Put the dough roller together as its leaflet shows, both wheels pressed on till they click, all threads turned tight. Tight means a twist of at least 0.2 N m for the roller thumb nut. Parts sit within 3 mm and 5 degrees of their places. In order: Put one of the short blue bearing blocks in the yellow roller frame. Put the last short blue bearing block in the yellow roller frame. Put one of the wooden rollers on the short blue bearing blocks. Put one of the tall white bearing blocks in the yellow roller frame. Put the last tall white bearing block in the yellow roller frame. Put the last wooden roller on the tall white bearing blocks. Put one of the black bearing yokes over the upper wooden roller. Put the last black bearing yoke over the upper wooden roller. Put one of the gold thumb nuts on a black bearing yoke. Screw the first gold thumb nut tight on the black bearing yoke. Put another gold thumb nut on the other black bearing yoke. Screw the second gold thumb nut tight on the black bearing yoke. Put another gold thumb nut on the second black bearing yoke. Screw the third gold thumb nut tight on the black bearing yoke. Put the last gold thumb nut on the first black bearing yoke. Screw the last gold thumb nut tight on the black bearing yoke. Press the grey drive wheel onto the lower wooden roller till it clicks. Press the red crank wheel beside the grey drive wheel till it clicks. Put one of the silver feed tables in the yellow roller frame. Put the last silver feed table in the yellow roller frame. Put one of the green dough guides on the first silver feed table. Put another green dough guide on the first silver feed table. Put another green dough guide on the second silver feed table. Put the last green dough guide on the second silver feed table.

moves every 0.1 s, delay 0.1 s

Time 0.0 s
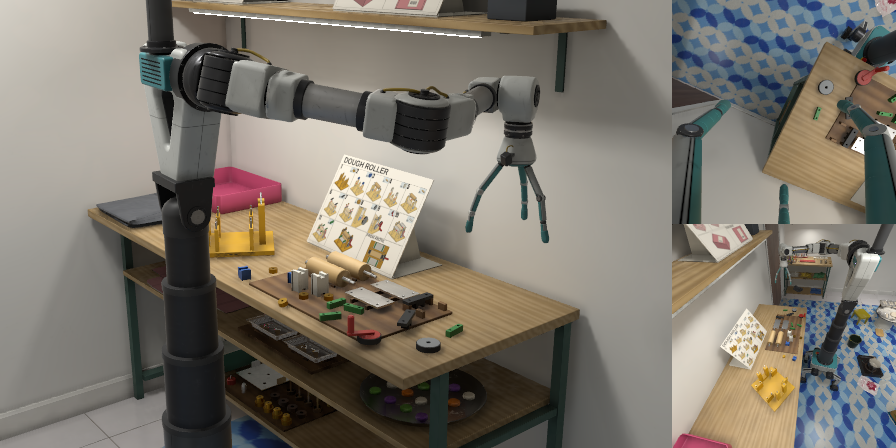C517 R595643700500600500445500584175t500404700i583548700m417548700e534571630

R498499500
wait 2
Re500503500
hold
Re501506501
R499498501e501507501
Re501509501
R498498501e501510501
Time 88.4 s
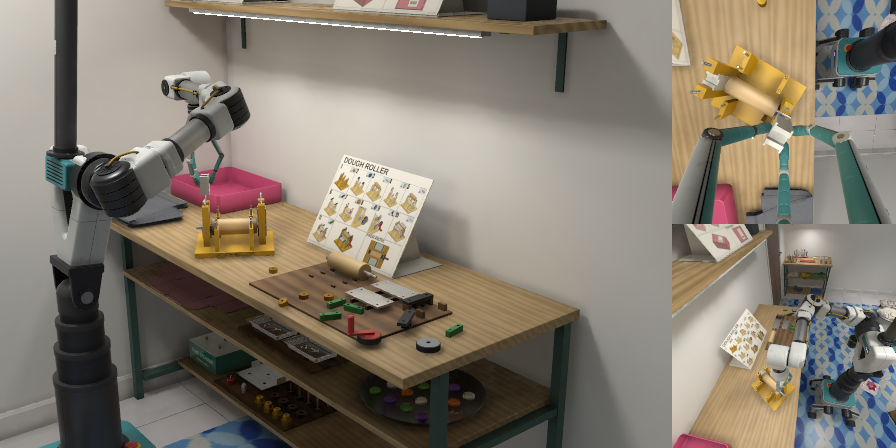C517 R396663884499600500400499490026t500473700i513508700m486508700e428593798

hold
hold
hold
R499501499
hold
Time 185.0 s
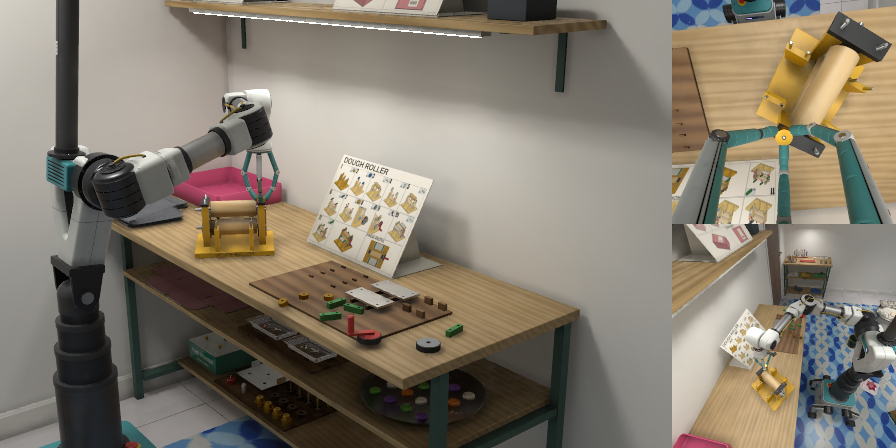C517 R441675881500600500506500600019t500484699i514507699m486508699e442602789

R498499500500576500500
R498499500500576500500e494490503
R498499500500576500500
R498499500500577500500e491487503
R499499500500577500500
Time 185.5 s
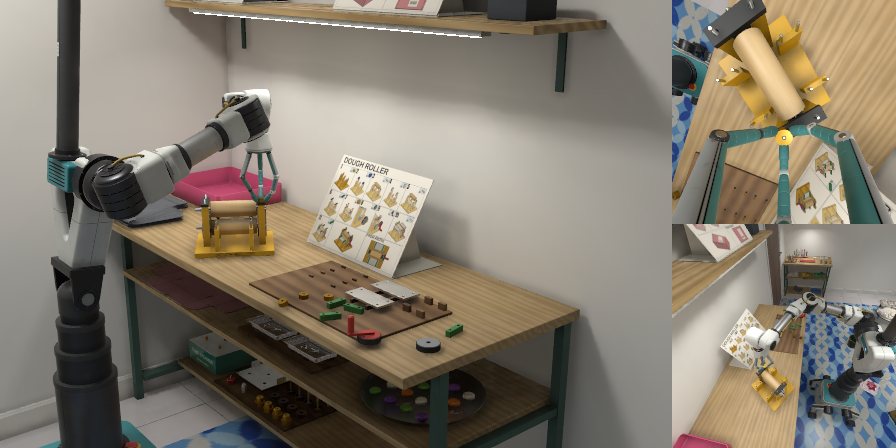C517 R441675881500600500589500546019t500484699i514508699m486508699e440598789

R499499500500577500500
R499499500500576500500e490487502
R498499500500576500500
R498499500500572500500
R498499500500553500500
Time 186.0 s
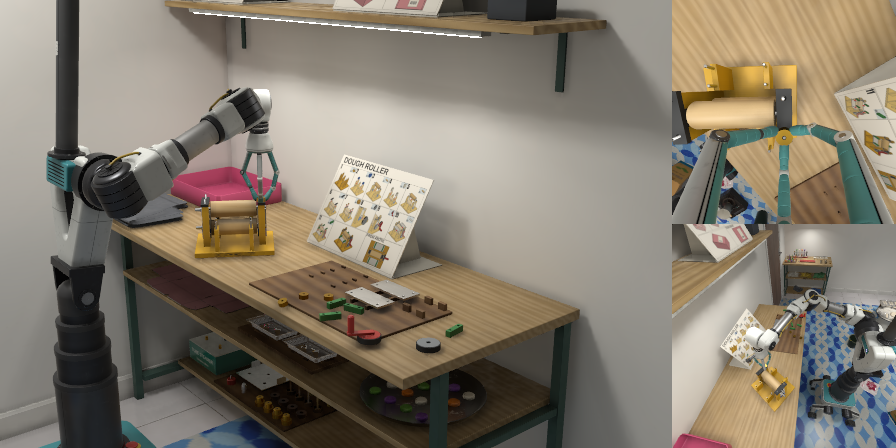C517 R441675881500600500585500447019t500484699i514508699m486508699e437592790

R498499500500531499500
hold
Ri479492493
R498499499500502500500
hold
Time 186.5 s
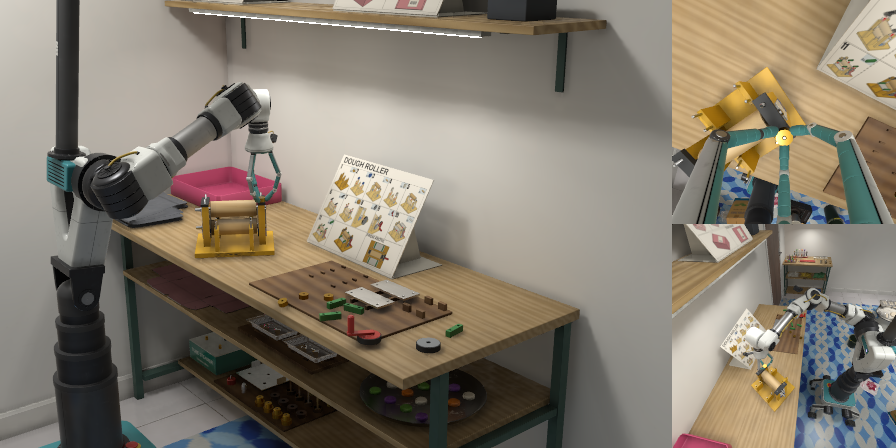C517 R441675881500600500552500414019t500484699i514508699m486508699e435590790

hold
R498498500500499500500t500511497i484494494m514490494
R498498500500497500500t500504499i495498498m505496498
R498498500500495500500t500499500i501500500m499500500e499502502
R499498500500492500500t500499500i501501500m499501500e499502502
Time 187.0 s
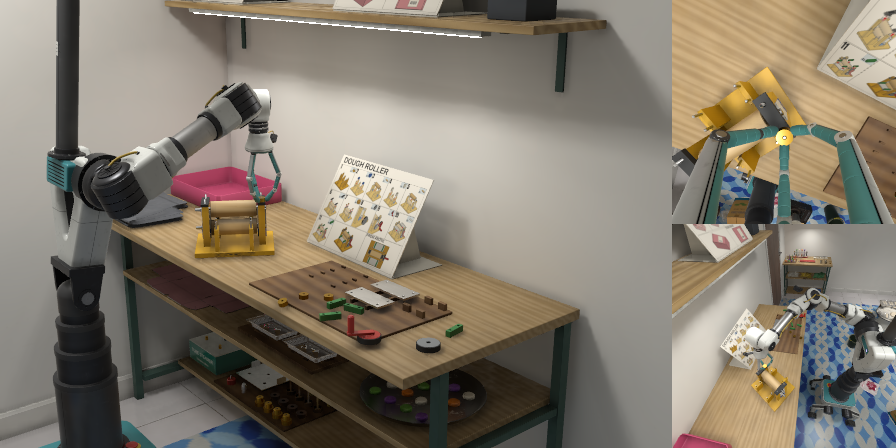C517 R441675881500600500553500415021t500484699i515509699m486509699e435590790

R499499500500484500500t500498500i501501500m498501500
R499499500500473500500t500498500i501501500m498501500
R499500499500455500500t500497500i502501500m498501500e507512501
R499500499500439500500t500498500i502501500m498501500
R498500499500427500500e509516500
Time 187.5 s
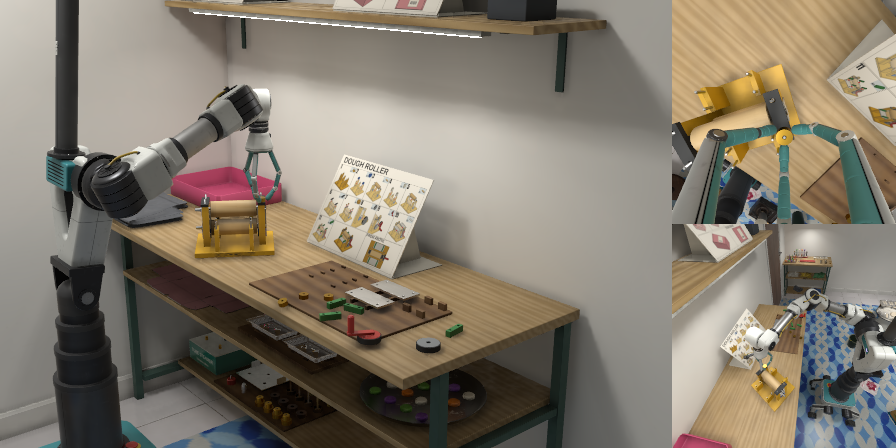C517 R441675881500600500579500438028t500480699i517510700m483510699e436591790

R499500500500422500500t500499500
R499500500500420500500m499500500e507516502
R499500500500419500500
R498499500500419500500
R498499500500419500500e506515500
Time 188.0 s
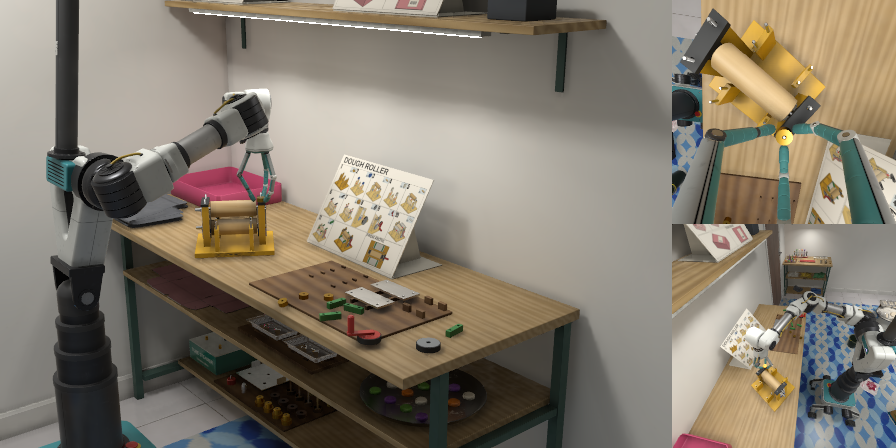C517 R441675881500600500593500538030t500478699i518511700m481511699e439597789

R499500500500419500500
R499500500500419500500e504513500
R498500500500418500500
R498499500500418500500
R498500500500418500500e502512503
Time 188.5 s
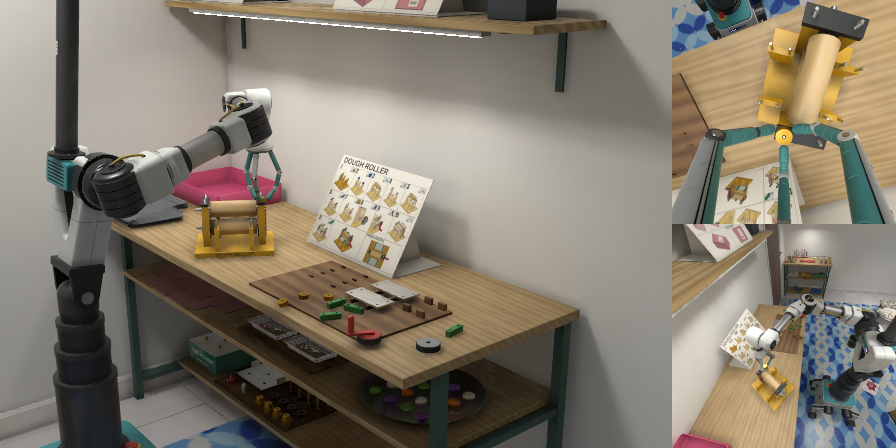C517 R441675881500600500508500600030t500478699i518511700m481511699e442602789

R499500500500419500500
R499500500500419500500
R498499500500419500500e501510502
R498500500500419499500
R499499500500419499500
